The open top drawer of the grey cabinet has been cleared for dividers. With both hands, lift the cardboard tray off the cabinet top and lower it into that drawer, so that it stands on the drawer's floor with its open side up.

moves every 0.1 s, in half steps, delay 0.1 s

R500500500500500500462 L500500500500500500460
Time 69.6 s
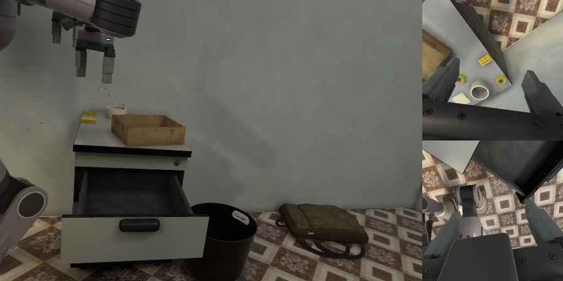C516 R421539494499600500587501451094e451493429 L373521559500600500412500548094e305475581

R503500505 L502500498498498502460
R510498510500502500500 L504502499495496503460
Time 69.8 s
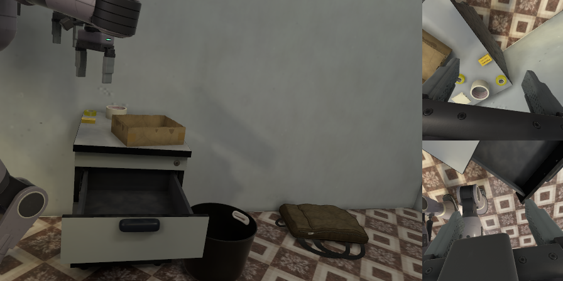C516 R421539494499600500587501451094e452493430 L373521559500600499412500547094e305475581

R524496521498506502500 L509504496491492504500
R538494536498510502500 L513506494485486505472
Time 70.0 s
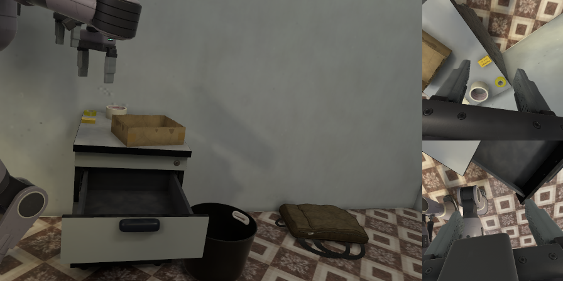C516 R423538496499600499586501450071e452495431 L374522559498600496411500545054e306476581

R548494546498512502500e504528540 L520508492480480508500
R555492552498514502500e508512542 L522510492478478510500
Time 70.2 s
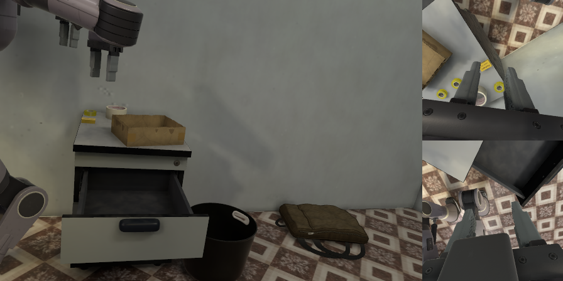C516 R428538501498600498584501446056e452499436 L376523558496599488408500538037e308477579

R557492552498514502500e510500545 L522510490478478508500
R557492554498514502500e510496545 L522510490476478506500
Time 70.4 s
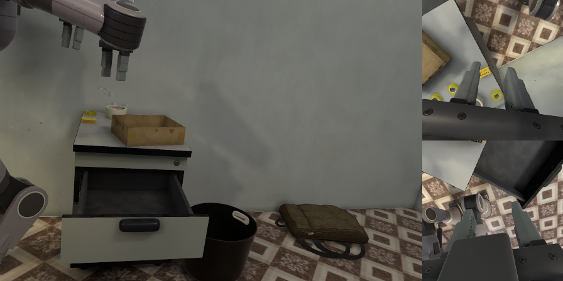C516 R435537507497600497581501441056e453499440 L379524557494598479405500530037e311479578

R557492554498514502500e509490549 L524508491475478505500
R557492554498516502500e507490546 L524508491475478505500
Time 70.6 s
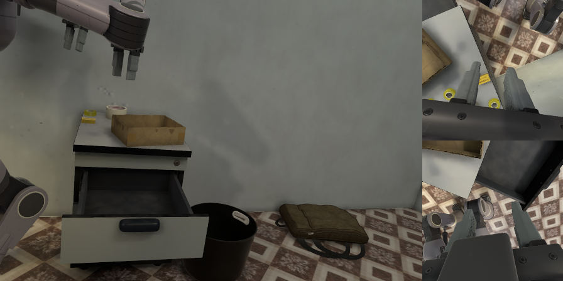C516 R441536513496600496578501437056e454498446 L381525556494595469402500522037e313481577

R557492552498516502500e507482548 L524510491477478504500
R557492554498514502500e505482546 L527508489477478504500
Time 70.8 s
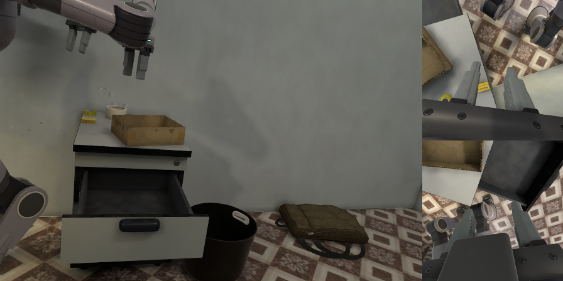C516 R447535519494600494574500432056e455496451 L384526555495592460401500514037e315484575

R557490554500514502500e503486549 L526508491475476501500
R557492554500514502500e500484551 L526508491476478499500
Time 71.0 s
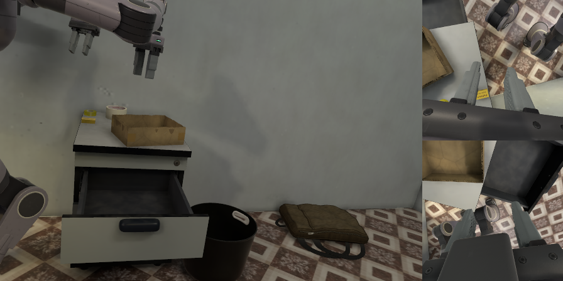C516 R453535525493600494570501429056e455495457 L387526554498587451400500505037e317486574

R559492554500514500500e497484555 L526506493476478499500
R559492554498514500500e494486564 L528506491474478499500
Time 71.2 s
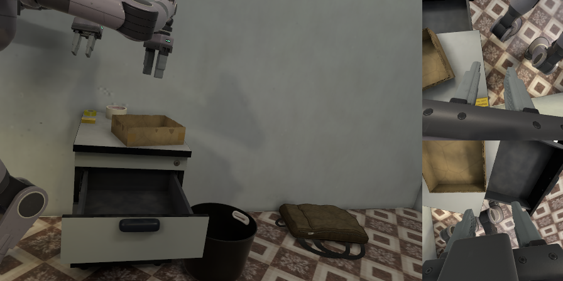C516 R460534531492599494566501425056e455493463 L390527553502582443400500496037e317488573

R556492556498514502500 L528508491474478497500
R558492556500514502500 L530506494476476495500
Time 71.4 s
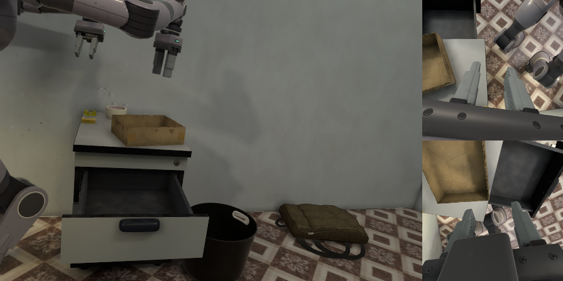C516 R466533537491599493562500422056e454491471 L393528552508576436401500488037e318491572

R553492551500514502500 L526504493478478496500
R544494543500512502500 L522504494480482496500
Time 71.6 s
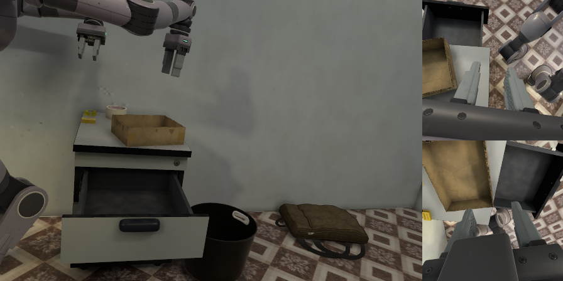C516 R472532542489599492558500418056e452489480 L396528551515570430402500479037e318494572

R534496533500508500500 L517504497486488497500
R522498521 L513502498491492496500
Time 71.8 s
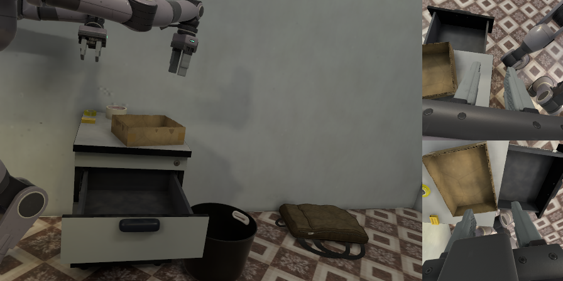C516 R476532546488599492555500416056e449487486 L398529551519566427403500474037e318496571

R510500510500502500500
R503500505
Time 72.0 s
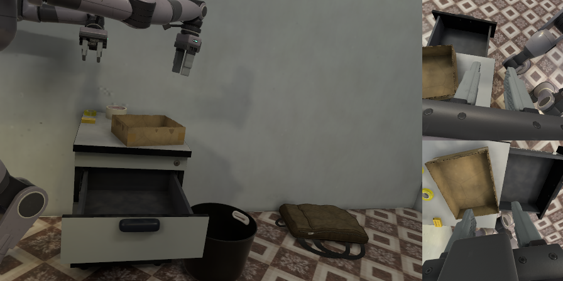C516 R477531547488599492554500416056e448486489 L399529550521564426404500473037e318496571

hold
hold
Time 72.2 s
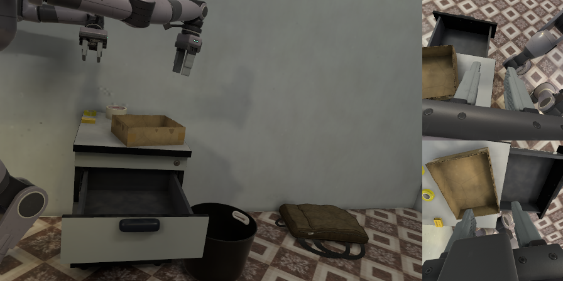C516 R477531547488599492554500416056e448485489 L399529550521564426404501473037e318496571

hold
R500504500 L500504500
R500514500e503514496 L500514500e500510500
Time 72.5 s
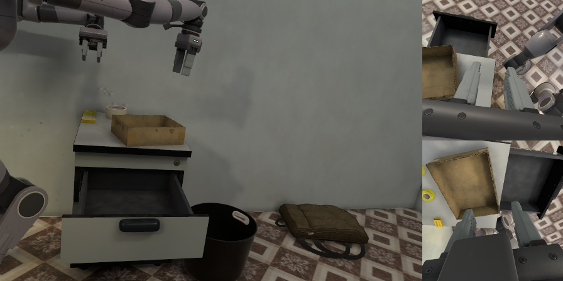C516 R477532547488599492554500416056e448486489 L399529550521564426404501473037e318497571

R500526500e503526496 L500526500e500524500
R500536500e500538498 L500536500e500536500
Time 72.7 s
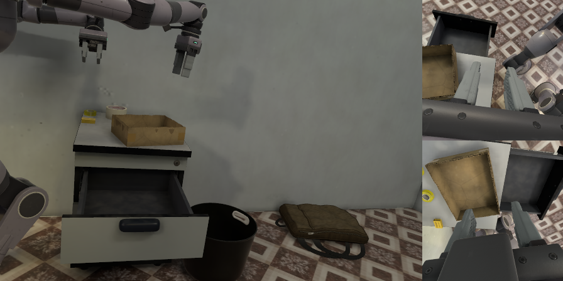C516 R477535547488599492554500416056e448488489 L399532550521564426404500473037e318499571

R500544500e500544498 L500544500e500542500
R500554500500500500500e500548498 L500554500e500548498
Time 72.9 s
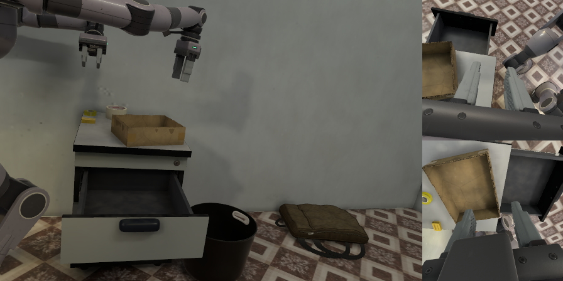C516 R477539547488599492554500416056e448493489 L399537550521564426404501473037e318504571

R502550500e500546498 L500548500e500546498
R500540500e500542498 L500540500e500542500
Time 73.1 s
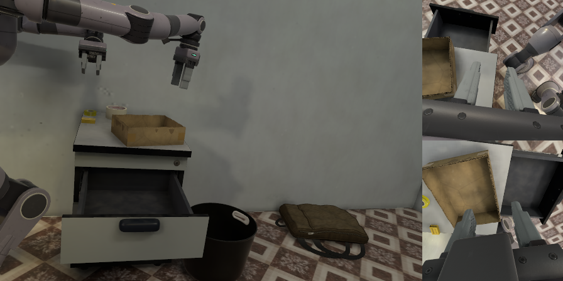C516 R477545547488599492554500416056e448498489 L399543550521564426404500473037e318509571

R500540500e500542498 L500542500e500542500
R500544500e500544498 L500544500e500544500
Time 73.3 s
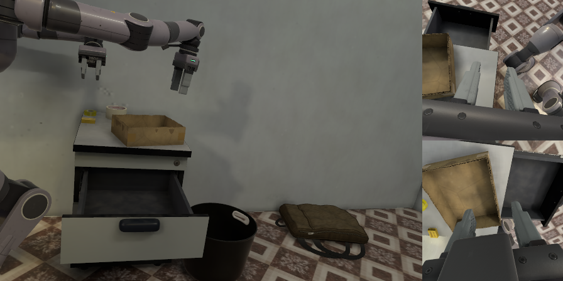C516 R477550547488599493554500416056e448503489 L399547550521564426404501473037e318514571

R500544500e500544500 L500542500e500542500
R500540500e500542500 L500540500e500540500
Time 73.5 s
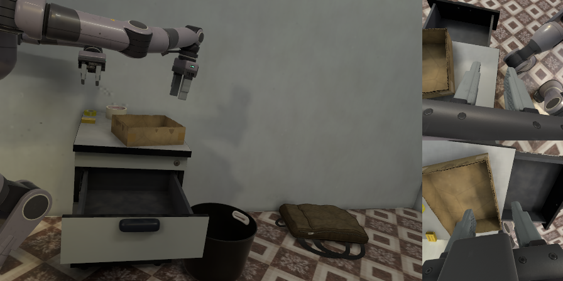C516 R477555547488599493554500416056e448508488 L399552550521564426404501473037e318519571

R500542500e500542500 L500544500e500542500
R500542500e500542500 L500542500e500542500
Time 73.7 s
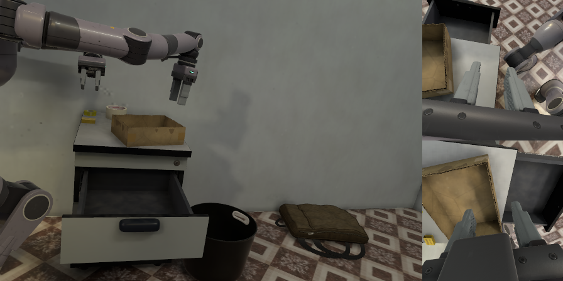C516 R477559547488599493554500416056e448513489 L399557550521564426404501473037e318523571

R500540500e500542500 L500540500e500542500
R500540500e500542500 L500540500e500542500
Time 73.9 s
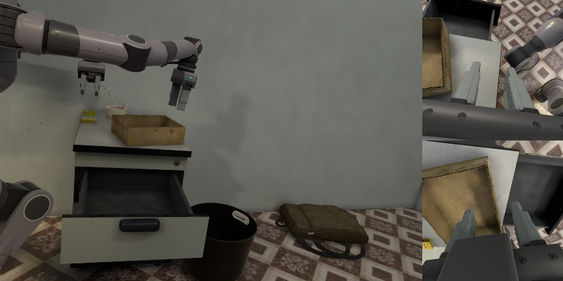C516 R477564547488599492554500416056e448517489 L399561550521564426404501473037e318528571

R500542500e500542500 L500542500e500542500
R500540500e500540500 L500540500e500540500
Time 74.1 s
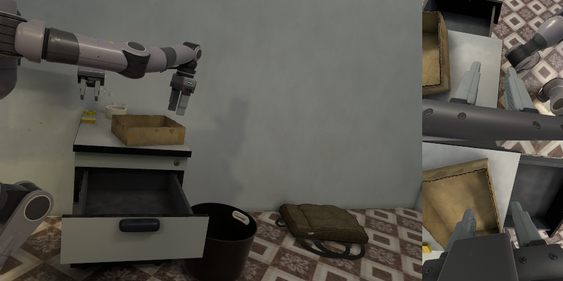C516 R477569547488599492554500416056e448522489 L399566550521564426404501473037e318533571

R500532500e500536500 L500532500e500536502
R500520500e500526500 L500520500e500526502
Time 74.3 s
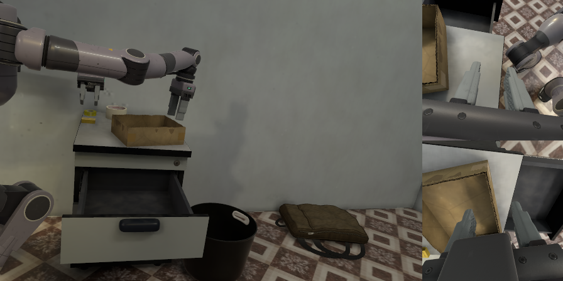C516 R477572547488599493554500416056e448526489 L399570550521564426404501473037e318537571

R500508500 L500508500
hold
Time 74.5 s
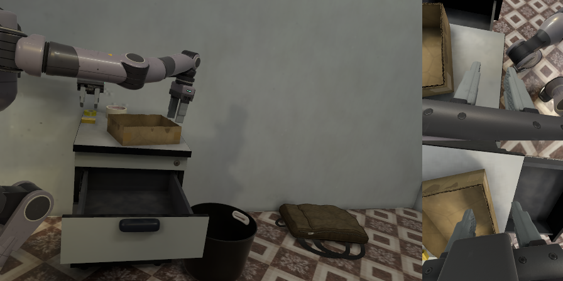C516 R477573547488599493554500416056e448527489 L399571550521564426404500473037e318538571

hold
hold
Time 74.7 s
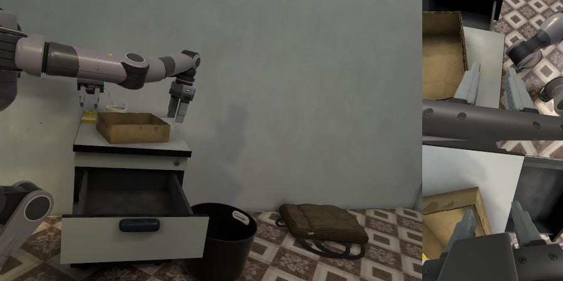C516 R477573547488599493554500416056e448527489 L399571550521564426404501473037e318538571

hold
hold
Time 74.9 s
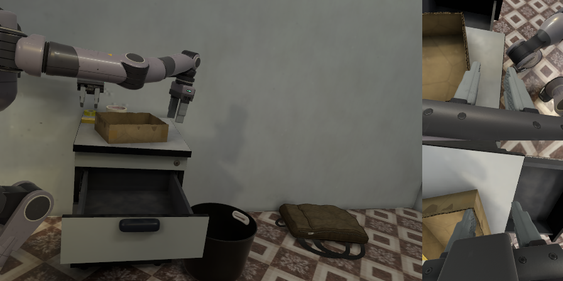C516 R477573547488599493554500416056e448527489 L399571550521564426404501473037e318538571

hold
R490502500500500500497 L501502504502494502500
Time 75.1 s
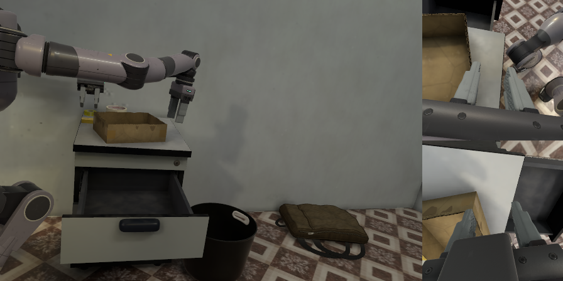C516 R477573547488599493554500416056e448527489 L399571550521564426404501473037e318538571

R476502499500500500494 L504502511504488503500
R454504495 L508504520507480504500
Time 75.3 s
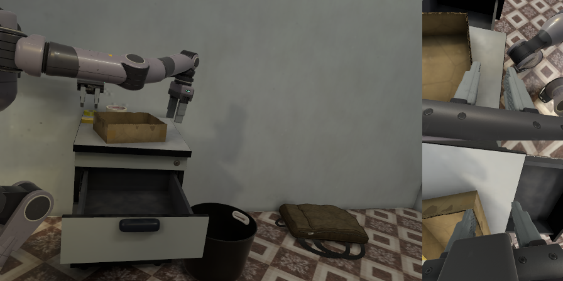C516 R475574547488599493554500416056e449528487 L399571551524566428405500469037e317538572

R436508494 L515508525511472504497
R432514495500500500495 L517512526513470507500
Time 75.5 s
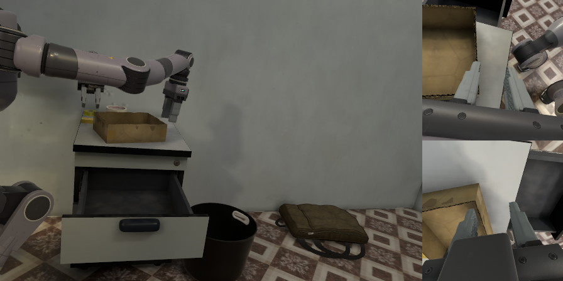C516 R468574547489599493554500416050e451531483 L401572554530569434409500459037e314538574

R434522495e509514473 L517516520511474506500
R450534494500502502497e506512479 L518524503509482504500
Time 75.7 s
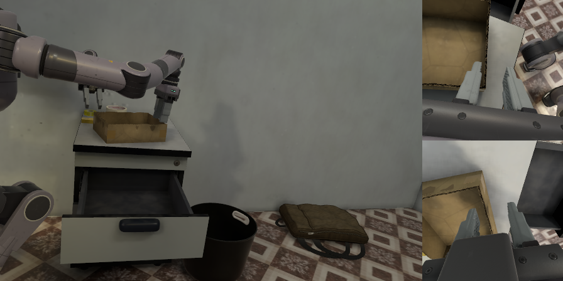C516 R461576546489599493554500416045e451533480 L403574556534572440413499450034e313538575

R468544496500502502494 L519532487506490503496
R484544497500500502496 L518532481
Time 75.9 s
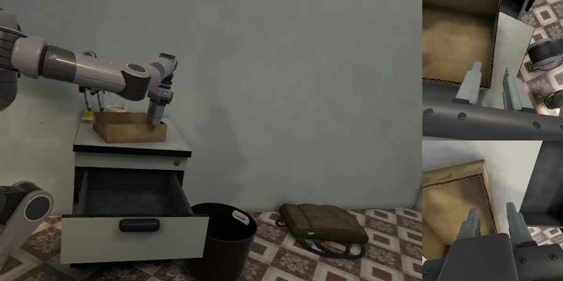C516 R457581546489599493553500415039e452535478 L405577555536574443416499446030e314539574

R492536498500500500495 L513528484
R498524500500500500500 L509516487
